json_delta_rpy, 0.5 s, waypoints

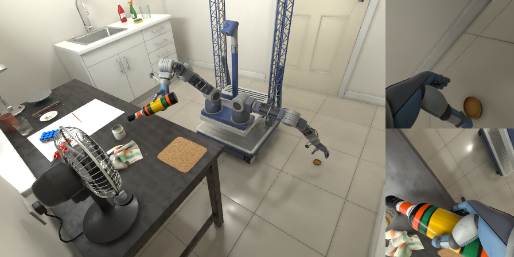R 812 -31 850, 94 10 -32, -33 9 -94, 57, tips 13 6 105, 18 74 105, 3 76 105, -10 75 102. L -12 708 109, 0 3 -100, 13 -99 -3, 81, tips 12 9 103, 17 -87 105, 3 -88 106, -10 -88 102. Camera 1367 811 1457, -53 -56 -64, -64 76 -14

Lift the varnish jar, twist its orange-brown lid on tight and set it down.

{"right": {"position": {"x": -0.4, "y": -0.4, "z": 0.4}, "grip": 0.52, "thumb": {"thumb_x": 2.7, "thumb_y": 44.0, "thumb_z": -13.1}, "index": {"index_x": -0.8, "index_y": -27.3, "index_z": -3.9}, "middle": {"middle_x": 1.2, "middle_y": -16.2, "middle_z": -2.2}, "ring": {"ring_x": 0.9, "ring_y": -7.2, "ring_z": -0.1}}, "left": {"position": {"x": -13.5, "y": 1.6, "z": -41.3}, "rotation": {"roll": -2.0, "pitch": 0.1, "yaw": 2.4}, "thumb": {"thumb_x": 0.0, "thumb_y": 1.0, "thumb_z": 0.2}, "index": {"index_x": 0.1, "index_y": 0.1, "index_z": 0.0}, "middle": {"middle_x": 0.1, "middle_y": 0.3, "middle_z": -0.2}, "ring": {"ring_x": 0.1, "ring_y": 0.0, "ring_z": 0.0}}}
